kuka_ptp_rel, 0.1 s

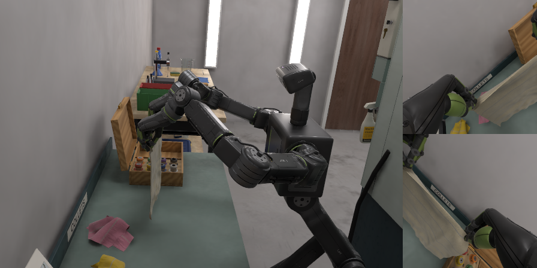R joints 102 28 -69 91 -112 89 -133, 559 -80 305, 9 1 -100, 97 21 9, 0, tips 15 43 125, 24 51 126, 5 45 124, -10 43 56, -22 42 51. L joints 108 40 -76 89 -102 81 -138, 572 165 322, 9 -7 -99, -98 16 -10, 0, tips 15 -42 124, 23 -45 124, 6 -46 125, -10 -43 56, -22 -42 51. Torso joints 397. Base. Camera 484 1286 792, -7 -93 -35, -100 5 7

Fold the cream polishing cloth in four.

R: PTP_REL {A1 -0.03, A2 -0.52, A3 -0.18, A4 -1.63, A5 -0.17, A6 -0.63, A7 -1.00}
L: PTP_REL {A1 -0.25, A2 -0.91, A3 -0.11, A4 -1.99, A5 -0.07, A6 -0.47, A7 -1.10}
